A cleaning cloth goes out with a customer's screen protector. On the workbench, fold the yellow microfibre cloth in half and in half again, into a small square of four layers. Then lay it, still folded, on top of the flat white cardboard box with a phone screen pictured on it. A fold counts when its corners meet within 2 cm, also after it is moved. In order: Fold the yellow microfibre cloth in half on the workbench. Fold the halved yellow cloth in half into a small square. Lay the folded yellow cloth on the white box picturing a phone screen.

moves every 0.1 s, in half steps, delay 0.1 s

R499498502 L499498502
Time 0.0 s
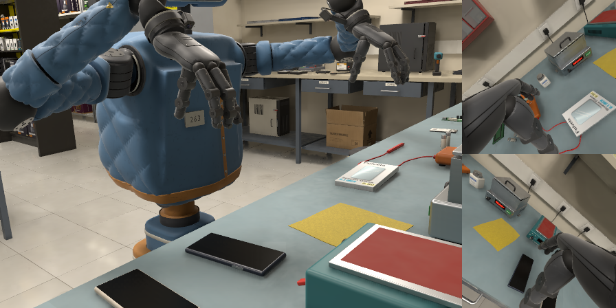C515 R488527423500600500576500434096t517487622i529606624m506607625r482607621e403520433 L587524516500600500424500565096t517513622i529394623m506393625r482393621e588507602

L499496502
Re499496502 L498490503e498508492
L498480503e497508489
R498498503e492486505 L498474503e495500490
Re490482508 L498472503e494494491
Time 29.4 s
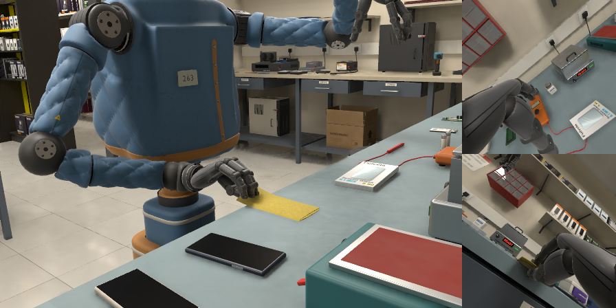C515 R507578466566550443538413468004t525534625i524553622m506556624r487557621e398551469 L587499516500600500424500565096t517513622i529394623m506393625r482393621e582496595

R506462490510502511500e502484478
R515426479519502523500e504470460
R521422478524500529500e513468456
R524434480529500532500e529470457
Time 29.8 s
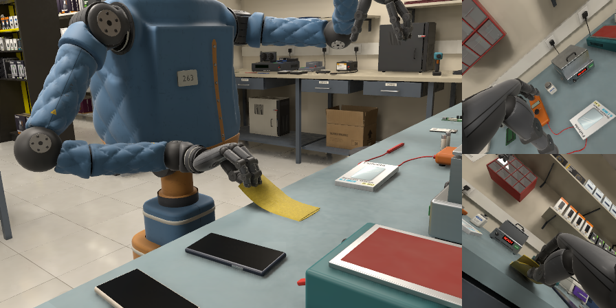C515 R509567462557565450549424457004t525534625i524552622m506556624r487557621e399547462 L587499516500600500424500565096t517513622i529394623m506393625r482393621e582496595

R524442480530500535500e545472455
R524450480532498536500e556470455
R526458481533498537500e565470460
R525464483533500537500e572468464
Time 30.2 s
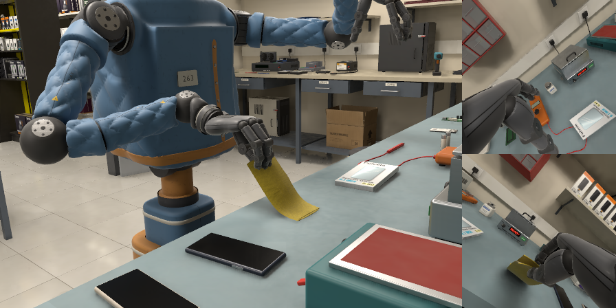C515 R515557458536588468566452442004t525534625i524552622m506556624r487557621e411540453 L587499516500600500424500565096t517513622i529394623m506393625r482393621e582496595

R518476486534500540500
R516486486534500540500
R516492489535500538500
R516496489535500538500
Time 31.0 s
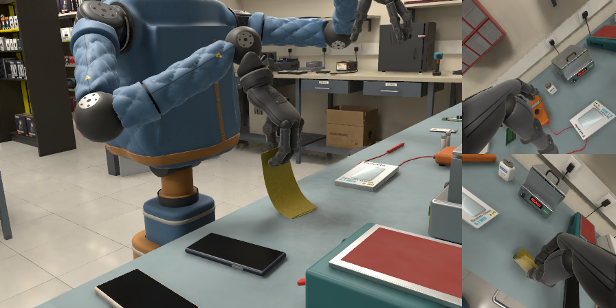C515 R521554453478596519572529437004t525533625i524551622m506556624r487557621e441529448 L587499516500600500424500565096t517513622i529394623m506393625r482393621e582496595

R516520486533500537500e566464503
R517524484532500536500e566450501
R519534481526500530500e561454505
R522546480518500520500e553474517
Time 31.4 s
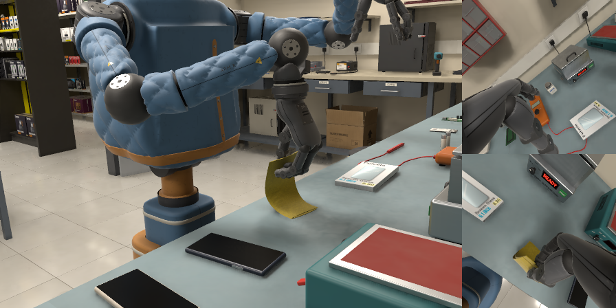C515 R525560450453579540560562449004t525533625i524551622m506556624r487557621e455520448 L587499516500600500424500565096t517513622i529394623m506393625r482393621e582496595

R521550478508502510500
R522546480502502504500
R514530485
hold
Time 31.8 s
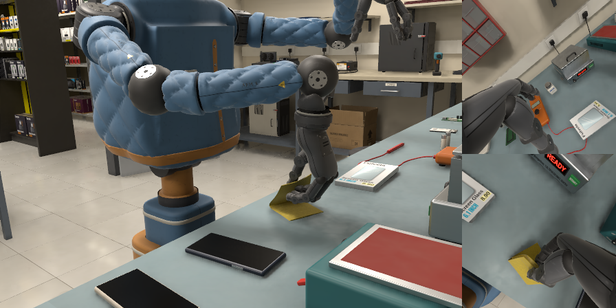C515 R529570446449574544556567452004t525533625i524551622m506556624r487557621e463519453 L587499516500600500424500565096t517513622i529394623m506393625r482393621e582496595

hold
hold
hold
Ri501512503m500509500r499509500
Ri501510501m500508499
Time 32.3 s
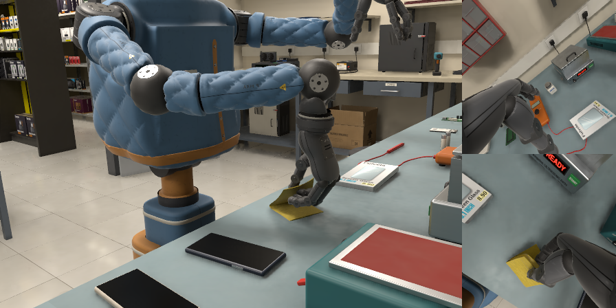C515 R529570446450574544556567451005t525533625i524551622m506557624r487557621e463519453 L587499516500600500424500565096t517513622i529394623m506393625r482393621e582496595

Ri501512503m500509500r499511501
Ri501513502m500511501r499512501
Ri501514502m500512501r499513501
Ri501512501m500512501r499512500
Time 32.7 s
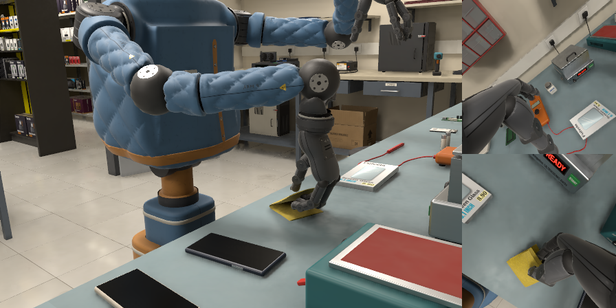C515 R529570446450574544556567451013t525537624i525565625m506567624r485570622e463519453 L587499516500600500424500565096t517513622i529394623m506393625r482393621e582496595

Ri501512500m500512500r499512499
Ri501512499m500512500r499510499
Ri501510499
hold
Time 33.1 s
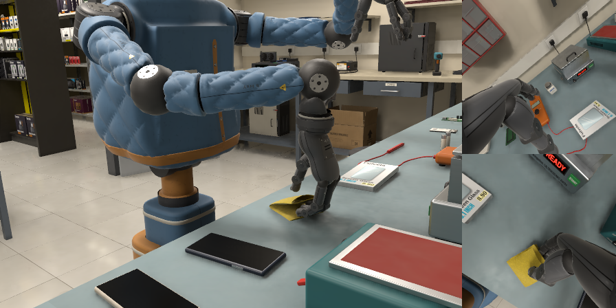C515 R529570446450574544556567451030t525537624i527583625m506585625r484586621e463519453 L587499516500600500424500565096t517513622i529394623m506393625r482393621e582496595

hold
hold
R515486488497498498500
R529474476491494492500
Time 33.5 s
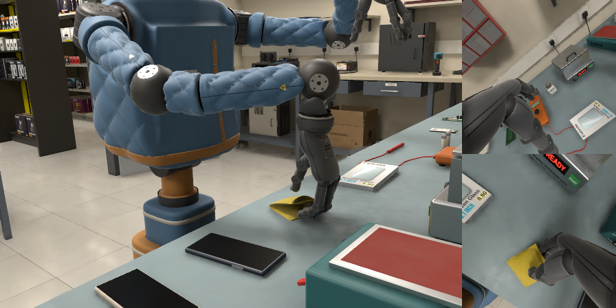C515 R529570445450575544556567451033t525537624i527587625m506587625r484588621e464518453 L587499516500600500424500565096t517513622i529394623m506393625r482393621e582496595

R522476483479488480500
R503486495469484471500
R492490502464480466500
R490490505466478465500
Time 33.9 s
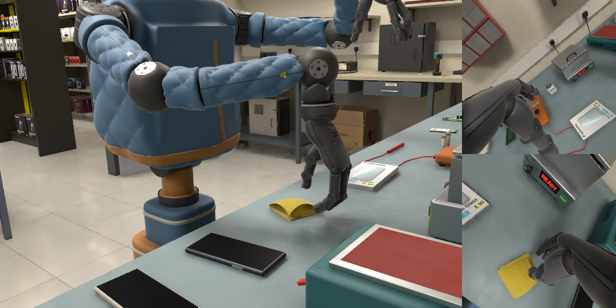C515 R534566441460588524571546447033t525537624i527587625m506587625r484588621e455520449 L587499516500600500424500565096t517513622i529394623m506393625r482393621e582496595

R489494510465472462500
R487496513466466460500
R482498514472456466500e417512482
R480502513479446473500e423502483
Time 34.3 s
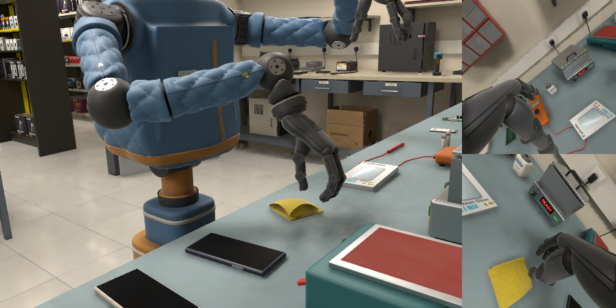C515 R532566442486599492591510459034t525537624i527587625m506587625r484588621e437525444 L587499516500600500424500565096t517513622i529394623m506393625r482393621e582496595

R481504512489442484500e436494486
R481504512495442492500
R482504510500444496500
R482510510501448498500
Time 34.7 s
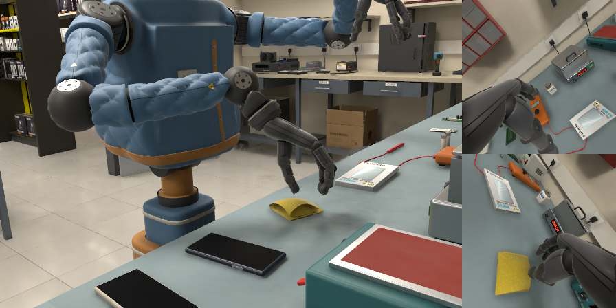C515 R529567444504598482600497502034t525537624i527587625m506587625r484588621e425522441 L587499516500600500424500565096t517513622i529394623m506393625r482393621e582496595

R483520508500454500500
R487530506500462500500
R492534505500478500500
R498532503500492500500
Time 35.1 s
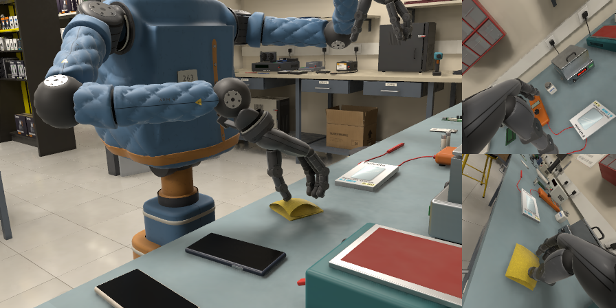C515 R526573445510598484594496533034t525537624i527587625m506587625r484588621e423522441 L587499516500600500424500565096t517513622i529394623m506393625r482393621e582496595

R498518503
R496508502
hold
hold
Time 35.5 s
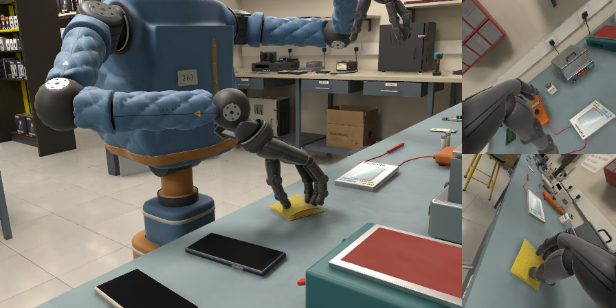C515 R526575446510598485594496535033t525538624i527587625m506587625r484588621e423523441 L587499516500600500424500565096t517513622i529394623m506393625r482393621e582496595

R486508515499488502500
R473508528499476502500
R468508537501476503500
R465508537501480503500
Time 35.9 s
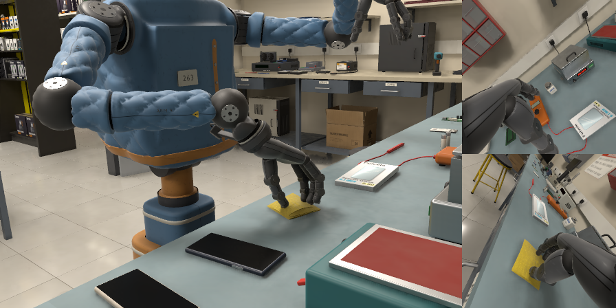C515 R524575449512598485589496545031t523540623i527587625m506587625r484588621e421522441 L587499516500600500424500565096t517513622i529394623m506393625r482393621e582496595

R466508536501486503500
R466506536501490503500
R466506536501492503500
R467508534500492500500
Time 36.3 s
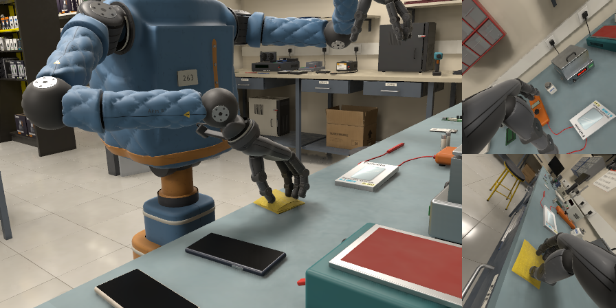C515 R517575456513598487584496554031t523540623i527587625m506587625r484588621e416522441 L587499516500600500424500565096t517513622i529394623m506393625r482393621e582496595

R475508525500488500500
R485506517501486503500
R491506511501490503500
hold
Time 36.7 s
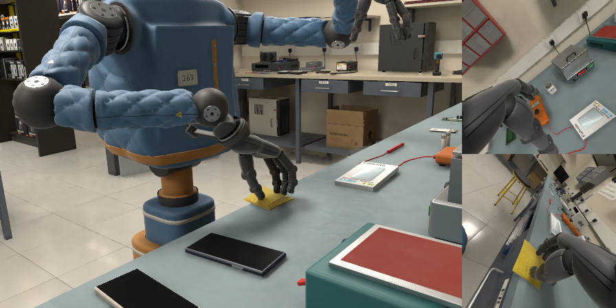C515 R514575460514598488579496561031t523540623i527587625m506587625r484588621e414521441 L587499516500600500424500565096t517513622i529394623m506393625r482393621e582496595

hold
R493486503
R492468505502506501500
R494470510505534496500e479504503
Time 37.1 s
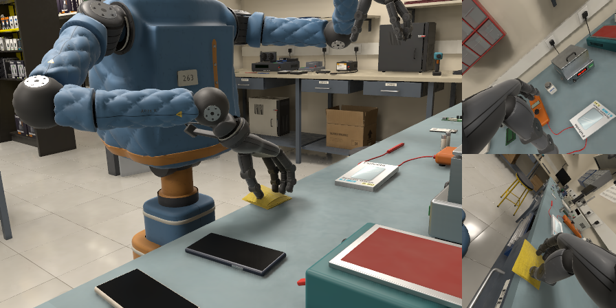C515 R513573461514598488579496561033t525539624i527587625m506587625r484588621e413520441 L587499516500600500424500565096t517513622i529394623m506393625r482393621e582496595

R491486515509562489500e460544527
R488496519511574486500e457574546
R487496518511578486500e468574551
R488496519511578486500e482572552
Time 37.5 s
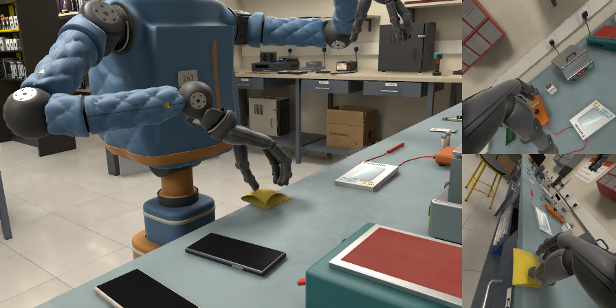C515 R511571464516598489597486519033t525538624i527587625m506587625r484588621e404533449 L587499516500600500424500565096t517513622i529394623m506393625r482393621e582496595

R488496519509578485500e494574560
R487498520506576478500
R484498523502570471500
R478500524492552464500
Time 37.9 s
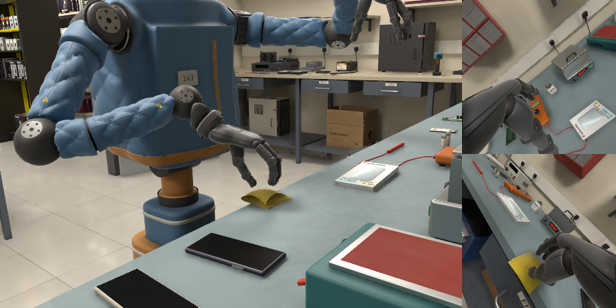C515 R509570468523596484588472462033t525538624i527587625m506587625r484588621e402549465 L587499516500600500424500565096t517513622i529394623m506393625r482393621e582496595

R476502523480532460500
R477504521473520460500e447526578
R478508520472514462500e451516568
R480512521471508463500e456512564
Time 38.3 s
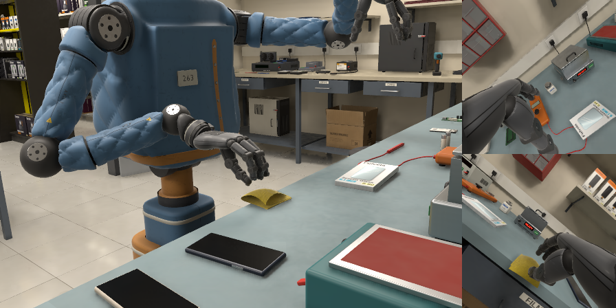C515 R505570471545582464564442449033t525538624i527587625m506587625r484588621e390556482 L587499516500600500424500565096t517513622i529394623m506393625r482393621e582496595

R482522517470506465500e466510559
R486542515471504468500e483508546
R494554510476500471500
R508542498482498480500
